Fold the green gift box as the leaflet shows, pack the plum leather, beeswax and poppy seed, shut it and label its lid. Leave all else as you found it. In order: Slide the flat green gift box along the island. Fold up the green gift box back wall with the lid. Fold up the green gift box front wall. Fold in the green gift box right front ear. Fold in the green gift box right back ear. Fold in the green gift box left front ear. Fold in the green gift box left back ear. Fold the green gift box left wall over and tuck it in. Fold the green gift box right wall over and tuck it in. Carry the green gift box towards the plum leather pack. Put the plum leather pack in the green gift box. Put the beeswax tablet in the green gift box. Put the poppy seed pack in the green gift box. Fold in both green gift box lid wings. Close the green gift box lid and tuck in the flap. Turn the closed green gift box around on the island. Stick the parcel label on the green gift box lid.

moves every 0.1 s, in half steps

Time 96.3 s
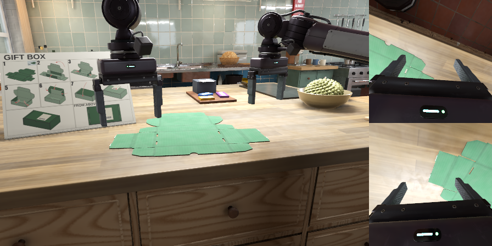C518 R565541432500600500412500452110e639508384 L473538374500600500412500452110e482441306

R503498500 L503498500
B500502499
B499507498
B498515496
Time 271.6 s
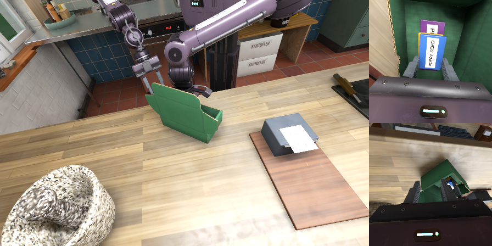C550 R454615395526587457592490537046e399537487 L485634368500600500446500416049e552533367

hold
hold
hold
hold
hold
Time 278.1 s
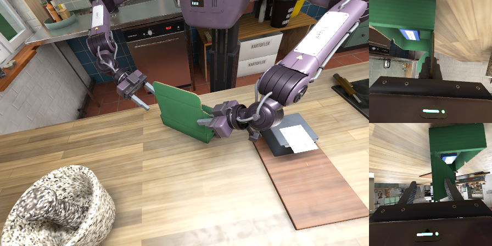C550 R455607367570555455554500584063e402545474 L495611342429554546446500416002e594543369

R535498485
R525498486
R513498492
hold
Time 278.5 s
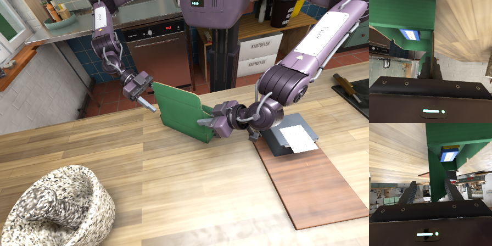C550 R462607364571555455554500584063e404546470 L495611342429554546446500416002e594543369

hold
R500498503500500500460
R500498503500500500460e503494492
R502498501498500499460
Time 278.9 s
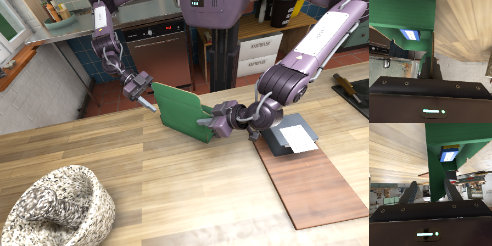C550 R462607364571555455554500584061e404545470 L495611342429554545446500416002e594543369

R502498501498502499460
R499498502500502500460
R496498502500500500468
hold
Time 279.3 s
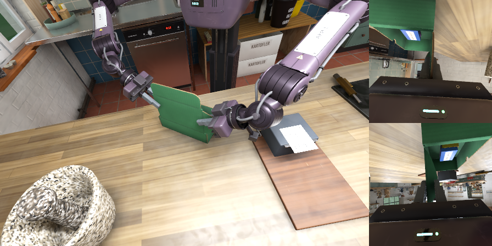C550 R462607364571554455554500584010e404545470 L495611342429554545446500416003e594544369

hold
hold
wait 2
R499498502499504502500
hold
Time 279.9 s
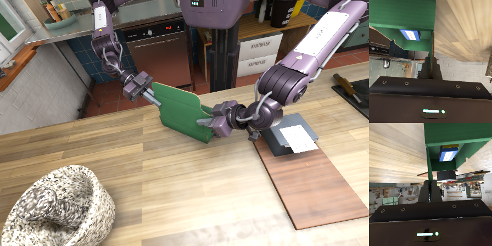C550 R462607364571554456553500585005e404545470 L495611342429554545446500416002e594543369

hold
L502498501500498500540
L508498496500498500540
L528492485500498500540
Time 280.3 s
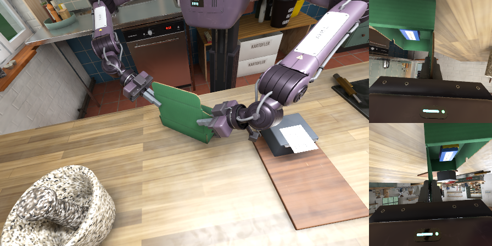C550 R462607364571554456553500585005e404545470 L495611342429554545447500415005e594544369

L551484470500498500540
L565484460500500500540
L568488452500502500530
L554492450
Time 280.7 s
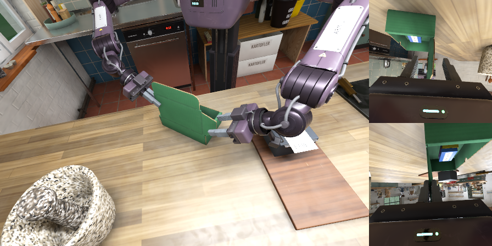C550 R462607364570554454554500584005e404545470 L509608333428554545447500415063e595540369

L527494451
R500500503 L489498443
L455498442
L442498481
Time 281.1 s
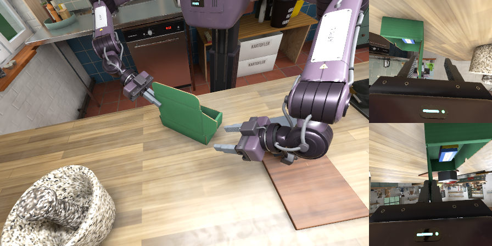C550 R462607364570554454554500584005e404545470 L510608321429554545447500415064e580539365

L447498524
L477498543
L506498543
L515498542500498500500
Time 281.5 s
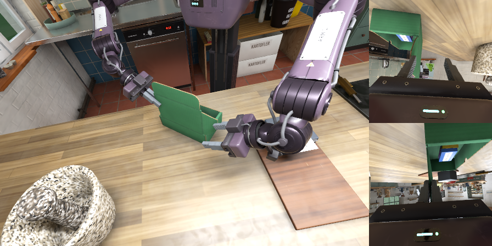C550 R462607364571554455554500584005e404545470 L503608326429554545447500415063e584540366

L507496542
L496496544
L486498544
L480498542
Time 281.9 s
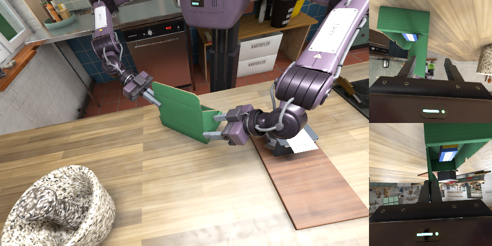C550 R462607364571554455553500585005e404545470 L503608334429554544447500415064e593542369

L478496538
L473496535
L472498529e494502501
L474500523
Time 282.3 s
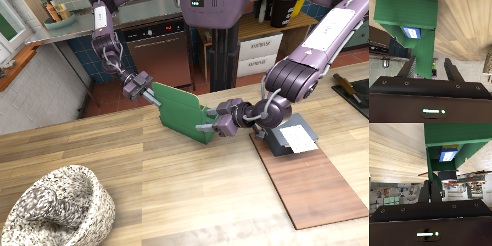C550 R462607364571554455554500584005e404545470 L497608341429554545447500415064e595543370

L477498516
L486498510
hold
L500498503
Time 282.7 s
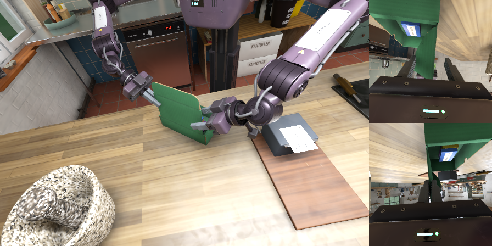C550 R462607364571554454554500584005e404545470 L494607343429554545447500415064e595543369

L500498503500500500460
L500498503500500500460
L500498503500500500460
hold
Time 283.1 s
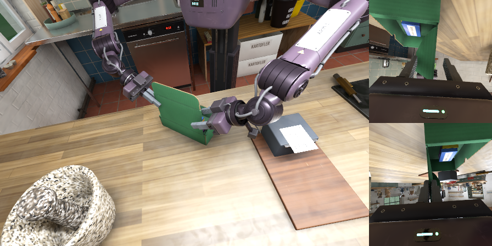C550 R462607364570554454554500584005e404545470 L494607343429554545447500415051e594543369

L499498502500500500460
L499498502500500500463
hold
hold
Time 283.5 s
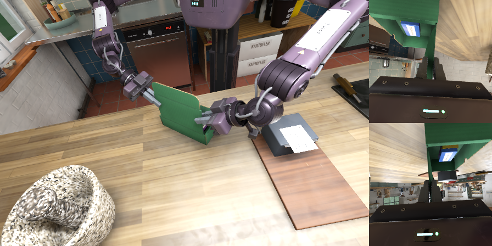C550 R462607364571554455554500584005e404545470 L494607342429554545447500415013e594543369

hold
hold
hold
hold
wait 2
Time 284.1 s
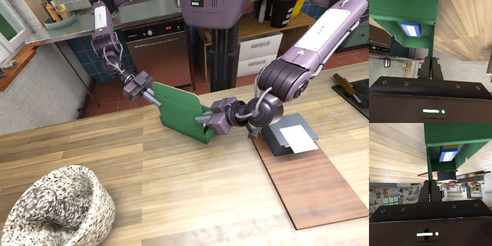C550 R462607364571554455553500585005e404545470 L494607342429554546446500416005e594543369

R499498502500502500540 L497500505500496500500
R499498502500502500540
R502498501500504500540
R502498501500504500540
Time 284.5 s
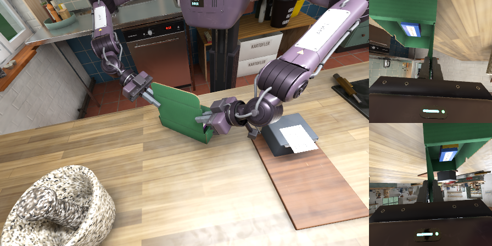C550 R462607364571554455553500585016e404545470 L494607343429554545446500416005e594543369

R500500503500502500540
R500500503500500500534
hold
hold
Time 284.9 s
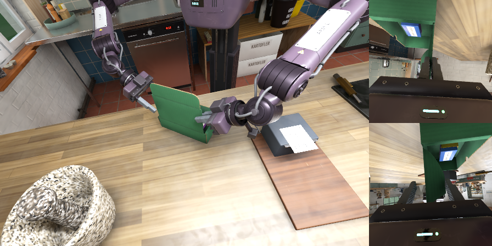C550 R462607364571555455554499584064e404545470 L494607343429554545447500415005e594543369

R494498505
R481498509
R466498518 L500500503
R453498528
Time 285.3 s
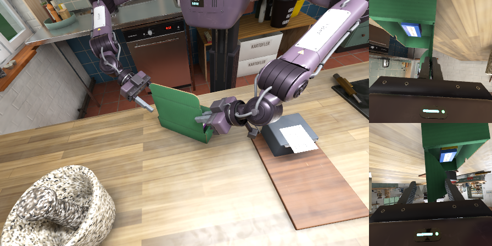C550 R458607365571555455554499584064e403545472 L494607343429554545447500415005e594543369

R442484520501502506490
R433460497509502516500
R443440470514500522500
R468426448516498523500
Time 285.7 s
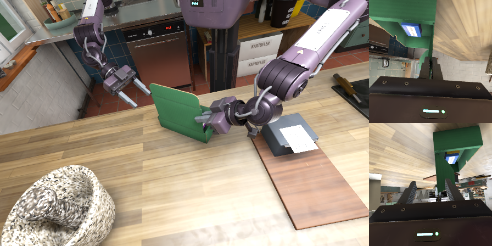C550 R445600365565563458555500584064e403537471 L494607343429554545447500415005e594543369

R503426441517500524500e548422414
R538434446516500526500
R561450455516500526500
R570468456516500526500
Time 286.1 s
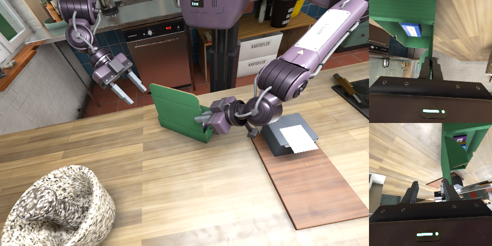C550 R450586353552579467554500584054e414522454 L494607343429554545447500415005e594544369

R569482461516500526500
R566492468514500525500
R557498479514500522500
R541500490512502518500 L500500503498500499500
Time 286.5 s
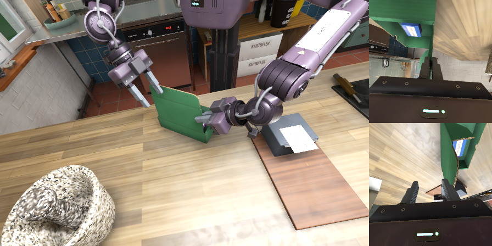C550 R465584345537590477554500584054e434515439 L494607343428553545447500415005e594544369

R525498496506502512500
hold
R499498504
hold
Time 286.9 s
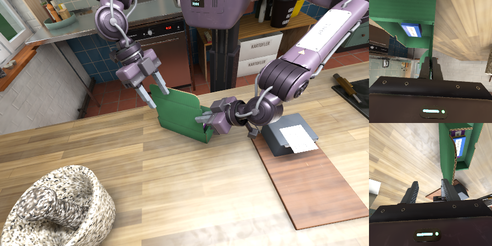C550 R468584344532593479555500584054e439513436 L494607343429554545447500415004e595544369

hold
R505498513500496500500
R511498522
R514500529500494500500
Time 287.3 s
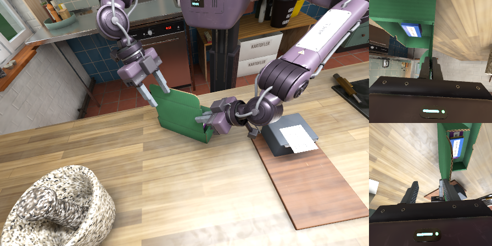C550 R469584345532593480553500585054e438513437 L494607342429554545447500415004e595544369

R515500535500492500500
R515506538
R518512537e482500512
R516522536504500498500
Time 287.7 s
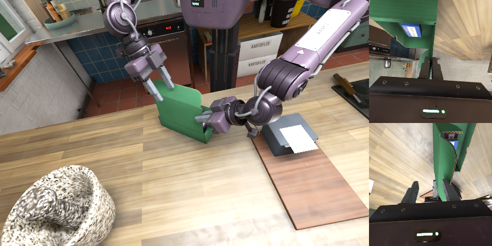C550 R473585352532593480551501586053e433512441 L494607343429554546445499416005e594543369

R514528532508498496493
R510536524512498494500
R506540519513498495478
R502542514515500493500
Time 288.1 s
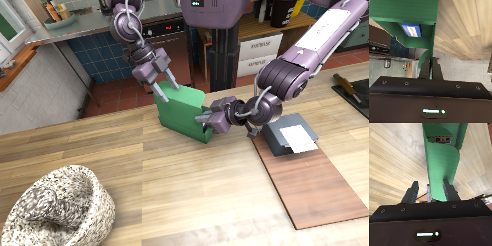C550 R475591356536592486550493586049e432515440 L494607343429554545446499416005e594543369

R500542510513500495500
R500534510507500497500
R500524510503500500500
R500514510
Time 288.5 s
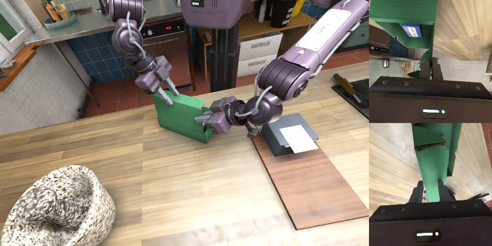C550 R476597357539592492550486585031e433519438 L494607343429554545446499416005e594543369

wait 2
L500498500501498498540
L500498500501498498540
L500498500501498498540
L500498500501498498540
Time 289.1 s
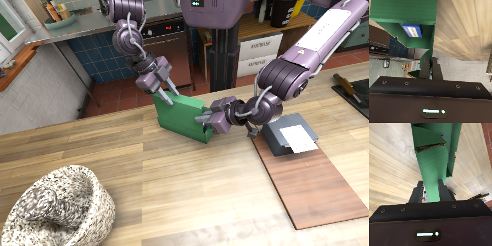C550 R476597357539592492550486585031e433519438 L494607343429554545446499416005e594543369

L500498500501498498540
L499498502500500500540
R499506504 L498498503500500500537
hold
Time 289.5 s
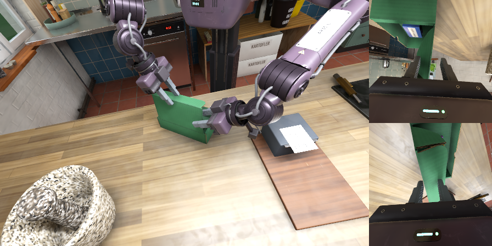C550 R476597358539592492550486585032e433519438 L494608342429554545447500415051e594543369

hold
hold
L500498503
L508498496500496500500
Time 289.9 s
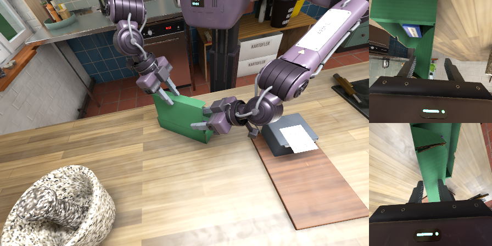C550 R476597358539592492550486585032e433519438 L494608343429554545447500415064e594543369

L519498487500494500500
L534498475500494500500
L544500475498496499516
L544512499492498487500
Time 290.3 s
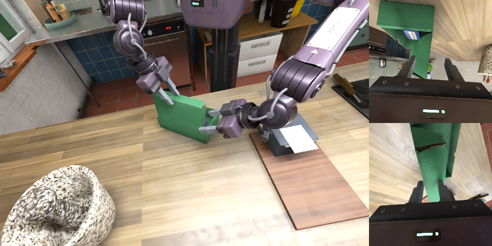C550 R476597358539592492550486585032e433519438 L501608338427555542450500413064e598543371

L538526526484500474500
L530532538481500467500
L523536540481500467500
L513538544481500467500
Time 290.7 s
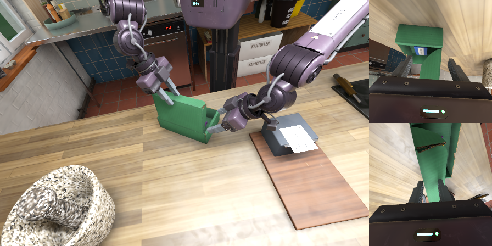C550 R476597358539592492550486585032e433519438 L508614344441574533451500413080e603540373

L509542546481500467500
L502538536485500472500e480492491
L496532524489500480500
L494526513494500488500
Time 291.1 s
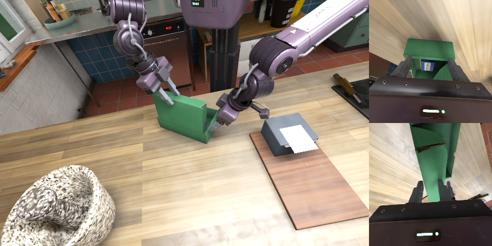C550 R476597358539592492550486585032e433519438 L509623351457587524451500413080e601538372

L497524505
L499518502
L499510504
L500508503
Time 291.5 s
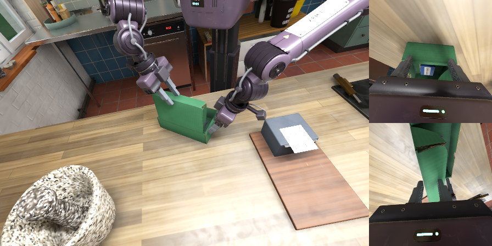C550 R476597358539592492550486585032e433519438 L509626351459588523451500413080e599539371

hold
hold
R505508511495498504500
R511514520488498506500
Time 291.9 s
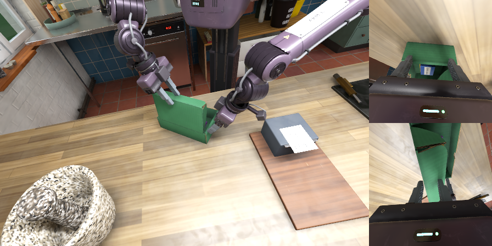C550 R476597358539592492550486586032e432519439 L509626351458588524451500413080e599540371

R517518529483498510500 L499508504
R519522533480498511500
R520526534479500512500e470500525
R520530534479500512500e476504520
